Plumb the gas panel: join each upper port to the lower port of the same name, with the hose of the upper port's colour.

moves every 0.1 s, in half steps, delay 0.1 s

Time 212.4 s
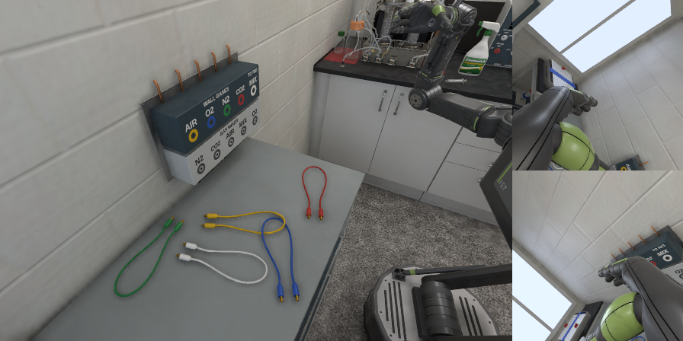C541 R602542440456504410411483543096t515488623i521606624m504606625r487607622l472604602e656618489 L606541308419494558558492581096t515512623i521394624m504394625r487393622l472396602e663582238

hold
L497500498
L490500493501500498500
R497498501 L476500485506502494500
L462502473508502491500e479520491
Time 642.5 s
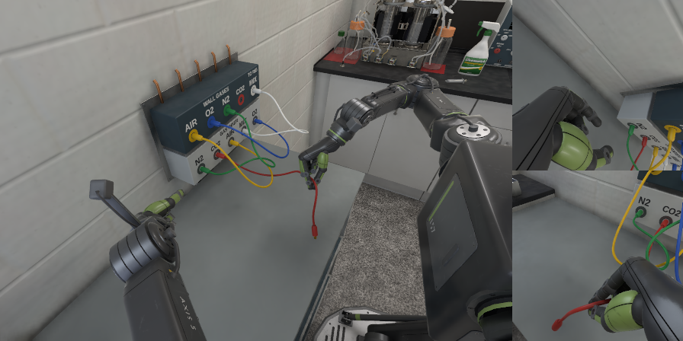C541 R531628381495586449402505518000t513542624i517550625m507545562r490543556l478542551e620592445 L449601346529527592579439493017t515476624i515431625m507457574r490460566l479461559e500572237

hold
hold
hold
hold
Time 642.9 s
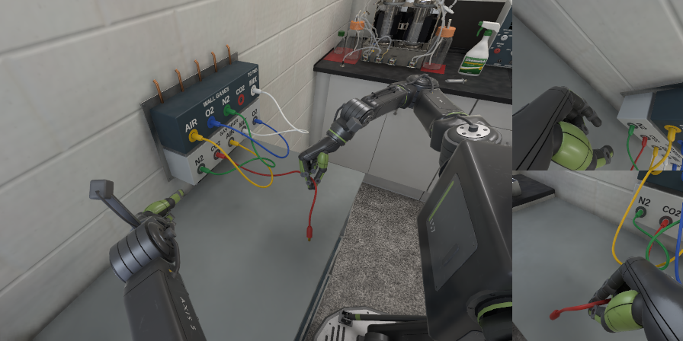C541 R531628381495586449402505518000t513542624i517550625m507545562r490543556l478542551e620592445 L449601346529527592579439493017t515476624i515431625m507457574r490460566l479461559e500572237

hold
hold
hold
hold
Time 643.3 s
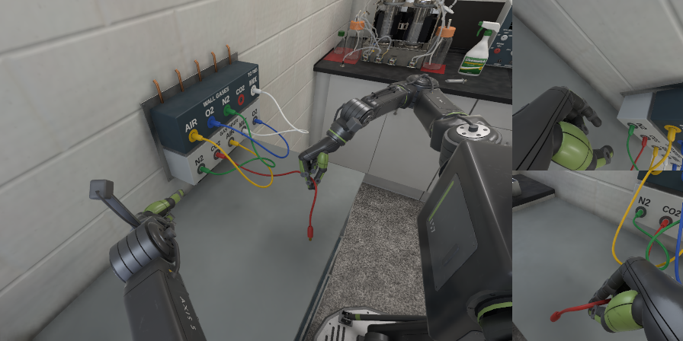C541 R531628381495586449402505518000t513542624i517550625m507545562r490543556l478542551e620592445 L449601346529527592579439493017t515476624i515431625m507457574r490460566l479461559e500572237

hold
hold
hold
hold
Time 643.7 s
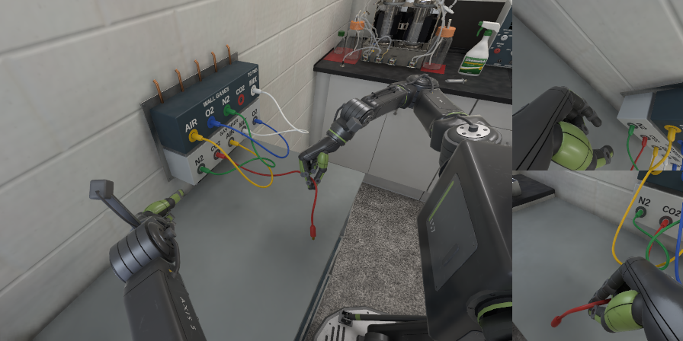C541 R531628381495586449402505518000t513542624i517550625m507545562r490543556l478542551e620592445 L449601346529527592579439493017t515476624i515431625m507457574r490460566l479461559e500572237

hold
hold
hold
hold
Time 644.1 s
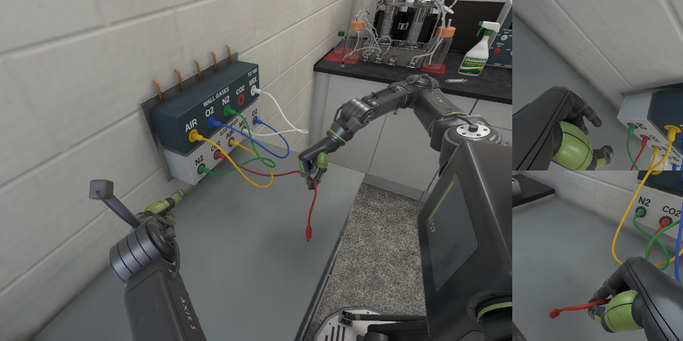C541 R531628381495586449402505518000t513542624i517550625m507545562r490543556l478542551e620592445 L449601346529527592579439493017t515476624i515431625m507457574r490460566l479461559e500572237

hold
hold
hold
hold
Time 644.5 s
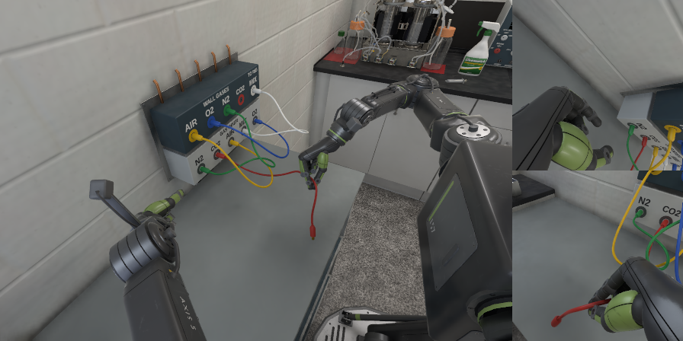C541 R531628381495586449402505518000t513542624i517550625m507545562r490543556l478542551e620592445 L449601346529527592579439493017t515476624i515431625m507457574r490460566l479461559e500572237

hold
hold
hold
hold
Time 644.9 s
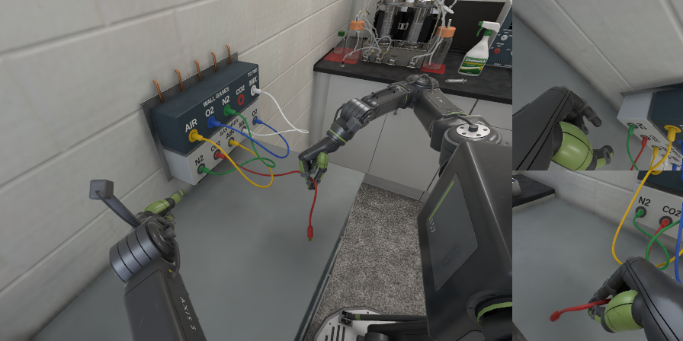C541 R531628381495586449402505518000t513542624i517550625m507545562r490543556l478542551e620592445 L449601346529527592579439493017t515476624i515431625m507457574r490460566l479461559e500572237

hold
hold
hold
hold
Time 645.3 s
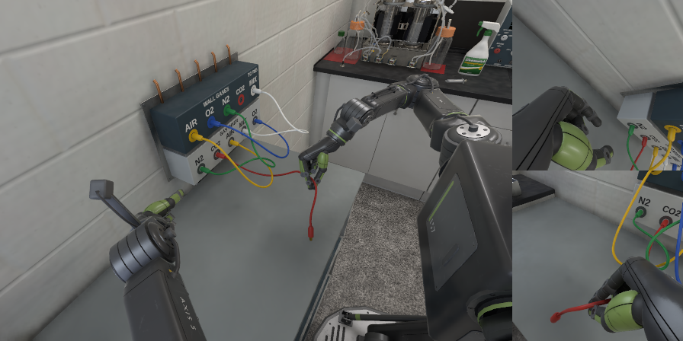C541 R531628381495586449402505518000t513542624i517550625m507545562r490543556l478542551e620592445 L449601346529527592579439493017t515476624i515431625m507457574r490460566l479461559e500572237

hold
hold
hold
hold
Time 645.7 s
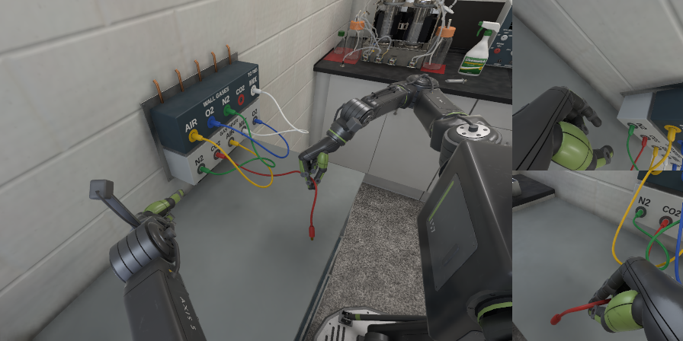C541 R531628381495586449402505518000t513542624i517550625m507545562r490543556l478542551e620592445 L449601346529527592579439493017t515476624i515431625m507457574r490460566l479461559e500572237

hold
hold
hold
hold
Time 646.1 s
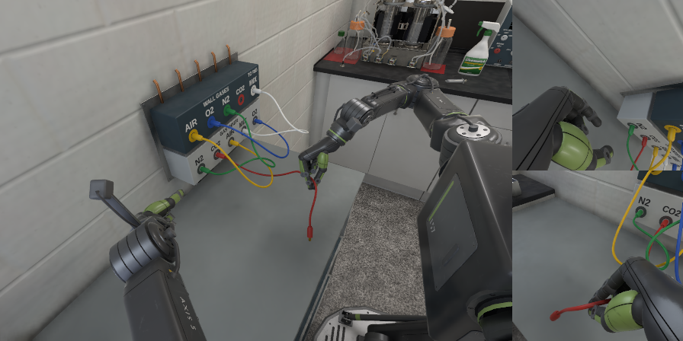C541 R531628381495586449402505518000t513542624i517550625m507545562r490543556l478542551e620592445 L449601346529527592579439493017t515476624i515431625m507457574r490460566l479461559e500572237

hold
hold
hold
hold
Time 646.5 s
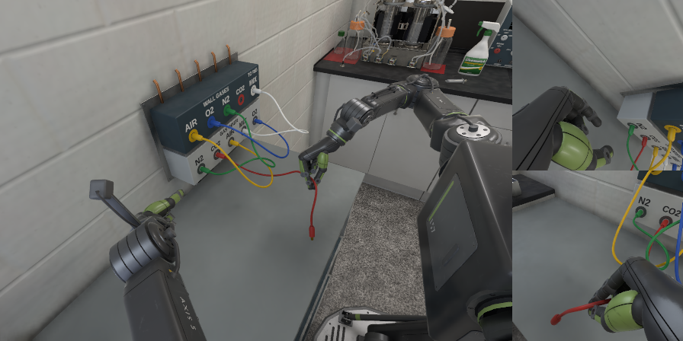C541 R531628381495586449402505518000t513542624i517550625m507545562r490543556l478542551e620592445 L449601346529527592579439493017t515476624i515431625m507457574r490460566l479461559e500572237

hold
hold
hold
hold
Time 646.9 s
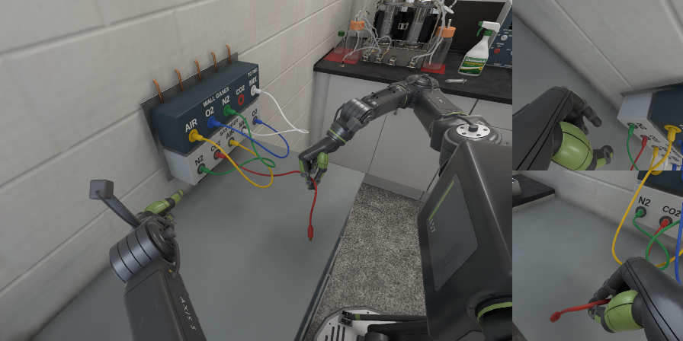C541 R531628381495586449402505518000t513542624i517550625m507545562r490543556l478542551e620592445 L449601346529527592579439493017t515476624i515431625m507457574r490460566l479461559e500572237

hold
hold
hold
hold
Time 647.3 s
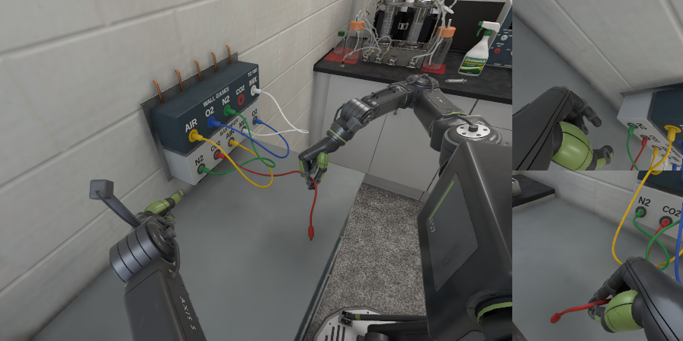C541 R531628381495586449402505518000t513542624i517550625m507545562r490543556l478542551e620592445 L449601346529527592579439493017t515476624i515431625m507457574r490460566l479461559e500572237

hold
R501504498
R501514498
R501528498499500502500
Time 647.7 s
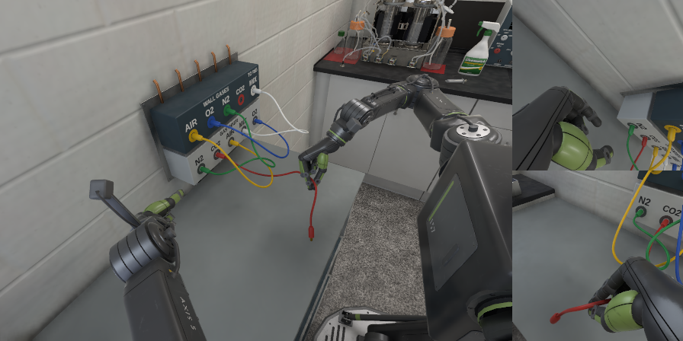C541 R531629381495586449402505518000t513542624i517550625m507545562r490543556l478542551e620592445 L449601346529527592579439493017t515476624i515431625m507457574r490460566l479461559e500572237

R503538499
R502550501498498503500
R501556503498498503500
R501558506496500502500
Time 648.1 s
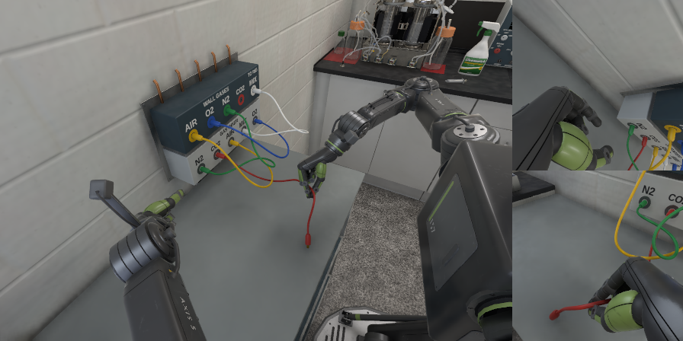C541 R531640382494585448402504517000t513542624i517550625m507545562r490543556l478542551e622595444 L449601346529527592579439493017t515476624i515431625m507457574r490460566l479461559e500572237

R501558510495500504500
R501554513497500505500
R502548516500500504500
R501546517498500503500
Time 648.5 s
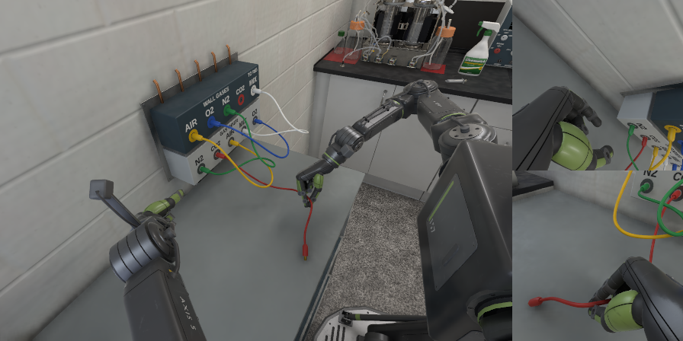C541 R531651384492584446401502517000t513542624i517550625m507545562r490543556l478542551e623597444 L449601346529527592579439493017t515476624i515431625m507457574r490460566l479461559e500572237

R499544516498500503500
R499542516498500503500
R500538514
R501532513497500501500
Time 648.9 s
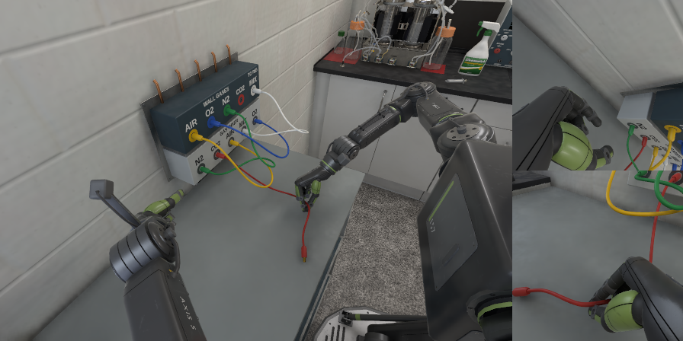C541 R530661388490583445401500517000t513542624i517550625m507545562r490543556l478542551e624598444 L449601346529527592579439493017t515476624i515431625m507457574r490460566l479461559e500572237

R501524510
R500516507
R502508504
R502502501
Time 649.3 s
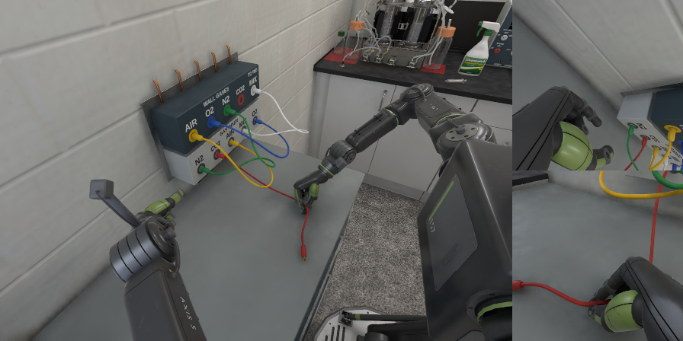C541 R530666390491582444401500517000t513542624i517550625m507545562r489543556l478542551e623600444 L449601346529527592579439493017t515476624i515431625m507457574r490460566l479461559e500572237

hold
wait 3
R502498497
hold
hold
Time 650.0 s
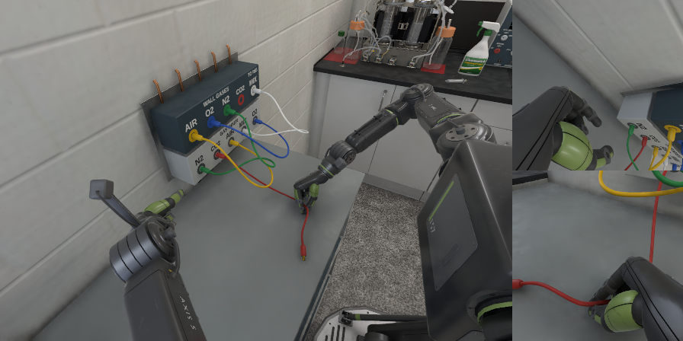C541 R530666390491582444401500517000t513542624i517550625m507545562r489543556l478542551e623600444 L449601346529527592579439493017t515476624i515431625m507457574r490460566l479461559e500572237

hold
Rt504516493i503483492m500500501r500500501
Rt503503498i501497498m500499505l501499503
Rt502489500i498513500m500498510r500499505l501498507
Rt502484501i498519500m500500508r500498505l500498505
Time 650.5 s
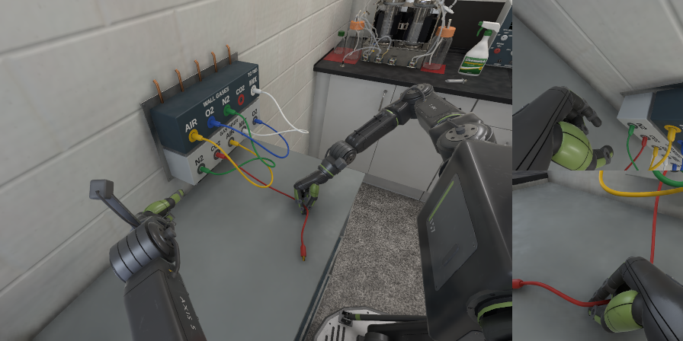C541 R530666390491582444401500517000t514541623i517551625m507544566r490543557l478541553e623600444 L449601346529527592579439493017t515476624i515431625m507457574r490460566l479461559e500572237

Rt501485501i498518500m500500506r500499504
Ri499509500r500500502l500500502
Rr500500502
Rr500500502l501500502
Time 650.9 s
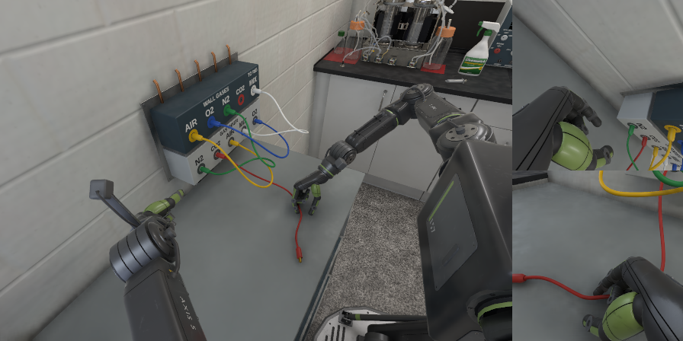C541 R530666390491582444401500517016t515526624i515569625m507544573r490542562l478539557e623600444 L449601346529527592579439493017t515476624i515431625m507457574r490460566l479461559e500572237

Rr500500502
Rr500500502
hold
Rr500499501
R502494497
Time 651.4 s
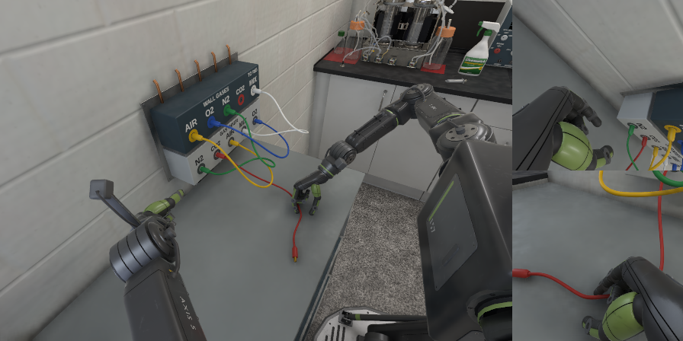C541 R530666390491582444401500517017t515524624i515569625m507544574r490541565l479539559e623600444 L449601346529527592579439493017t515476624i515431625m507457574r490460566l479461559e500572237

R502488497r500499501
R500480493499498502500
R499472487497498501500
R496468476497496501500
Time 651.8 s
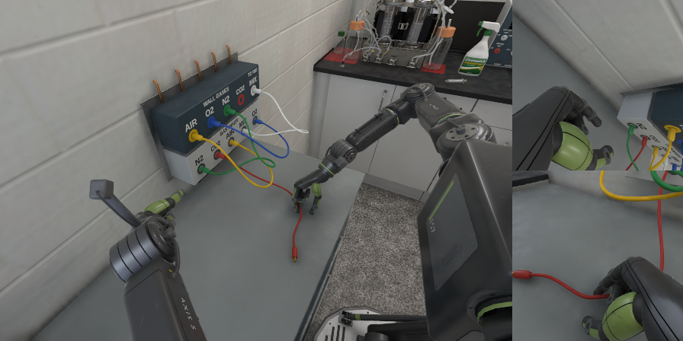C541 R530664389491582443401500516017t515524624i515569625m507544574r490540566l479539559e623599444 L449601346529527592579439493017t515476624i515431625m507457574r490460566l479461559e500572237

R494468465494492501500
R490476453493490500500
R488484445492488502500
R488490437489488502500e457516501
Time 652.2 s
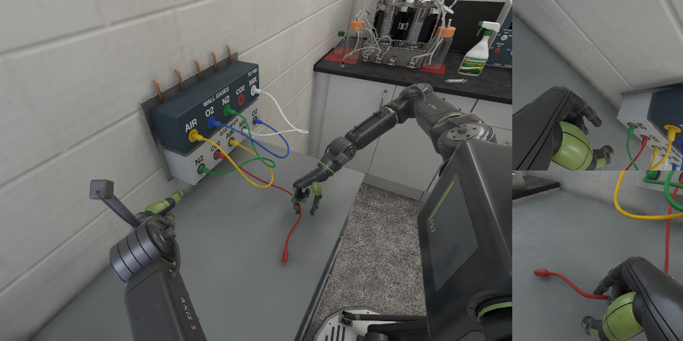C541 R528658381494579439401500510017t515524624i515569625m507544574r490540566l479539559e619601444 L449601346529527592579439493017t515476624i515431625m507457574r490460566l479461559e500572237

R489496436487488501500
R490500441488490500500
R493502448488492500500
R494502461490494501500
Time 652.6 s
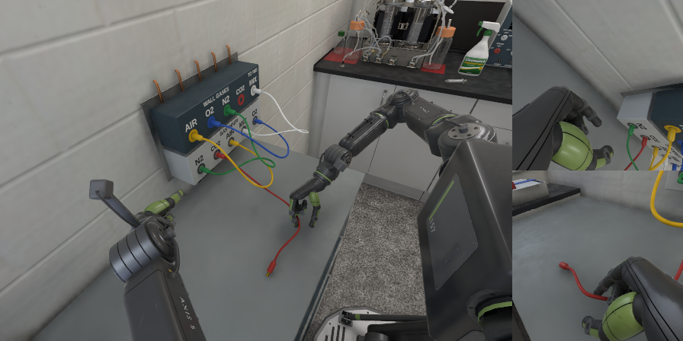C541 R526658370498574433400500503017t515524624i515569625m507544574r490540566l479539559e612604444 L449601346529527592579439493017t515476624i515431625m507457574r490460566l479461559e499571237

R498502473494496501500
R500500486497498501500i500499501
hold
R501498498
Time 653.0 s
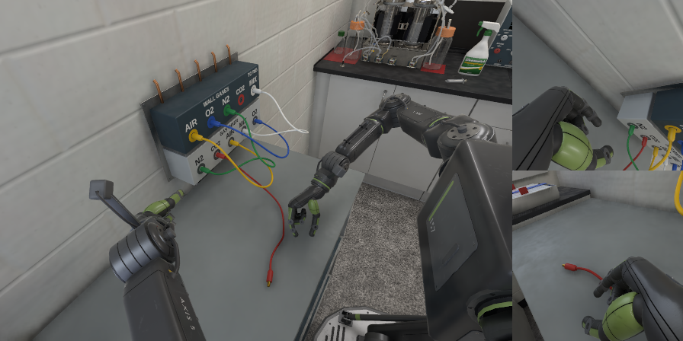C541 R525658363500571429400500499017t515524624i515569626m507544574r490540566l479539559e608607443 L449601346529527592579439493017t515476624i515431625m507457574r490460566l479461559e500571237

Ri500500499
hold
hold
hold
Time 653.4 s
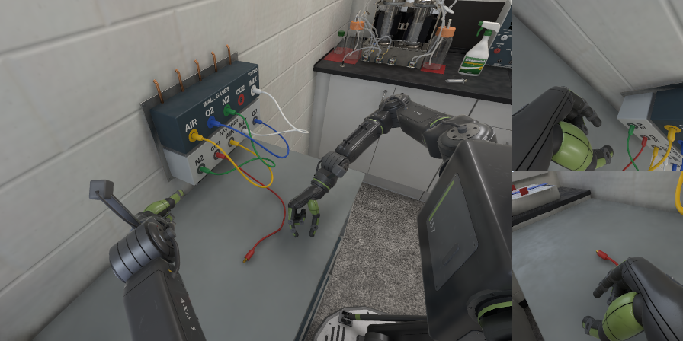C541 R525658363500571429400500499017t515524624i515569625m507544574r490540566l479539559e608607443 L449601346529527592579439493017t515476624i515431625m507457574r490460566l479461559e500571237

hold
R495498497500502500500
R487498494500508500500
R473496487500516500500
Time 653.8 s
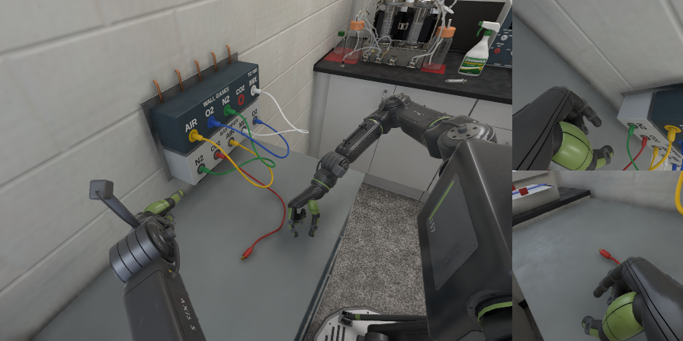C541 R525658363500571429400500500017t515524624i515569625m507544574r490540566l479539559e607608443 L449601346529527592579439493017t515476624i515431625m507457574r490460566l479461559e500571237

R460494481500522500500
R449494479500528500500
R440494478500534500500
R436494485500538500500
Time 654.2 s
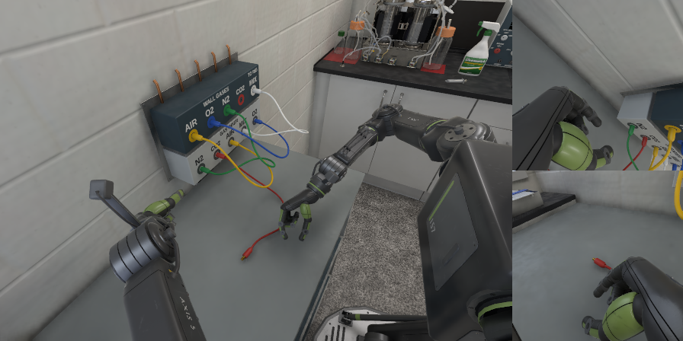C541 R514658359488571430402501518017t515524624i515569625m507544574r490540566l479539559e600620438 L449601346529527592579439493017t515476624i515431625m507457574r490460566l479461559e500571237

R438496493499538502500
R440498501499538502500
R441500507502536501500e456540465
R449502510502532501500e458530468
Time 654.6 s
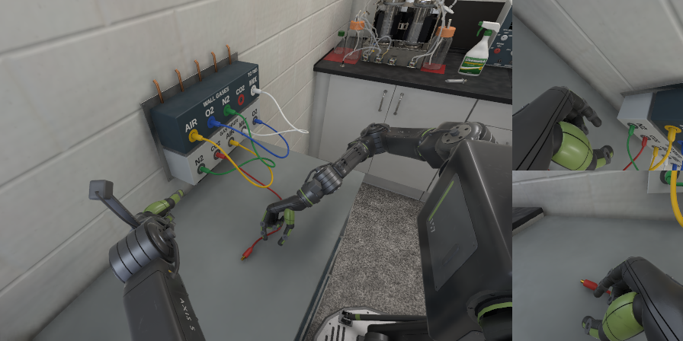C541 R501657358471570435409500541017t515524624i515569625m507544574r490540566l479539559e593629432 L449601346529527592579439493017t515476624i515431625m507457574r490460566l479461559e500571237

R459502509500526500500
R472502506500518500500
R482498505500512500500
R492498502
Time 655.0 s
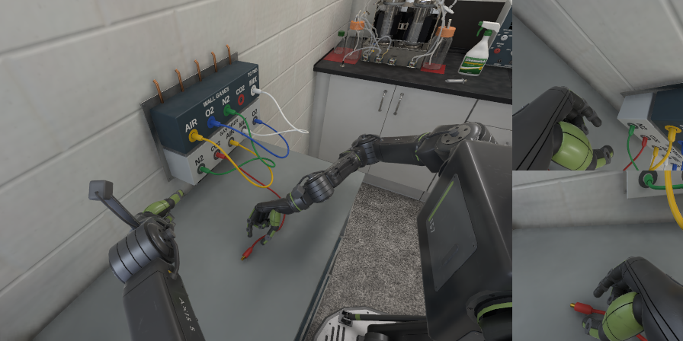C541 R491658360458571443419500559017t515524624i515569625m507544574r490540566l479539559e585635426 L449601346529527592579439493017t515476624i515431625m507457574r490460566l479461559e500571237

hold
R503498499
hold
hold
hold
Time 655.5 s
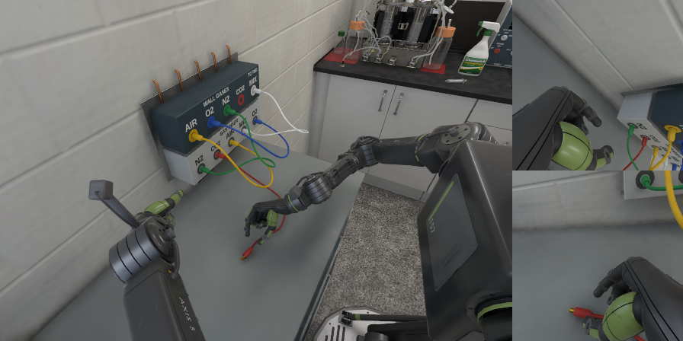C541 R490658361458571443420500560017t515524624i515569625m507544574r490540566l479539559e585635426 L449601346529527592579439493017t515476624i515431625m507457574r490460566l479461559e500571237

hold
R502500501
hold
R502498501
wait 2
R495506492502502501500
R489516484
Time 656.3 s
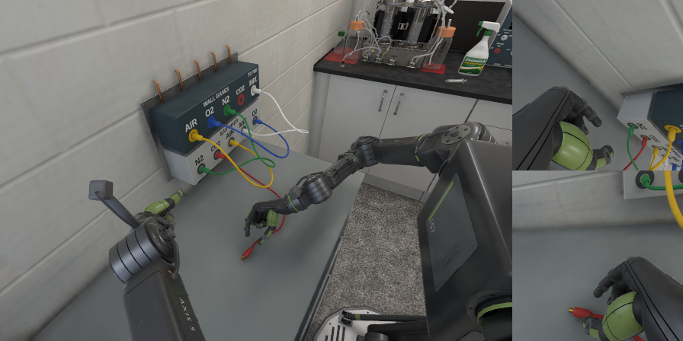C541 R490658361458571443420500560017t515524624i515569625m507544574r490540566l479539559e585635426 L449601346529527592579439493017t515476624i515431625m507457574r490460566l479461559e500571237

R484528478500504500500
R481532478
R489532484
R495526492
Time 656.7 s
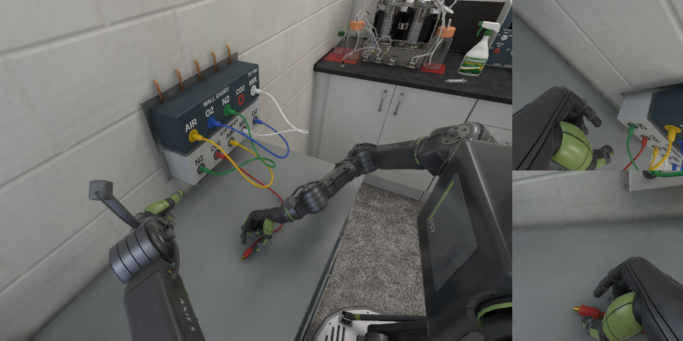C541 R486665356456571444421500562017t515524624i515569625m507544574r490540566l479539559e582640420 L448601346529527592579439493017t515476624i515431625m507457574r490460566l479461559e500571237

R501518498
R503512499
hold
hold
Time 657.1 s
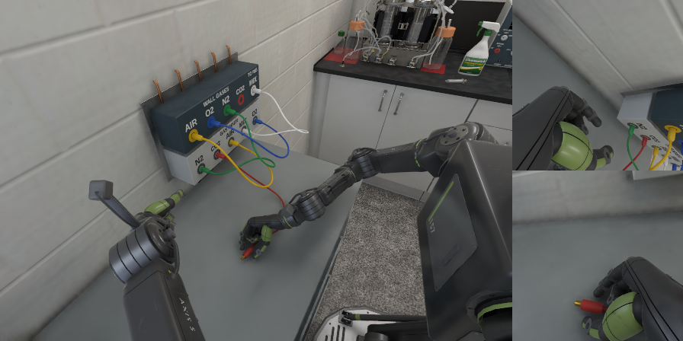C541 R486669356456571444421500562017t516525624i515569625m507544574r490540566l479539559e583642419 L449601346529527592579439493017t515476624i515431625m507457574r490460566l479461559e500571237

hold
R500502500t499504500i500497500
R500504500
R503506499t499504500i500497500
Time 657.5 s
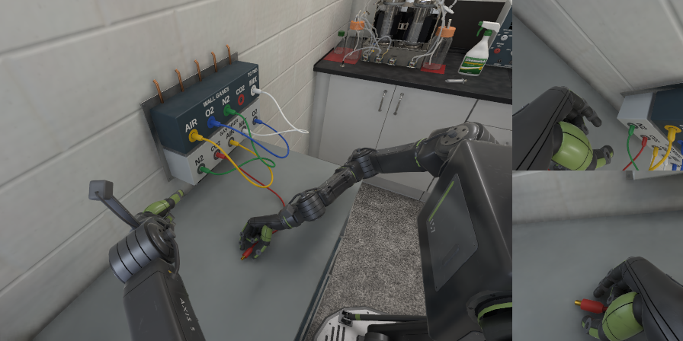C541 R485669356456571444421500562016t516525624i515568625m507544574r490540566l479539559e583642419 L449601346529527592579439493017t515476624i515431625m507457574r490460566l479461559e500571237

R503508499t499504500i500497500
Rt498504500i499496500
Rt498504500
Rt498505500i500496500
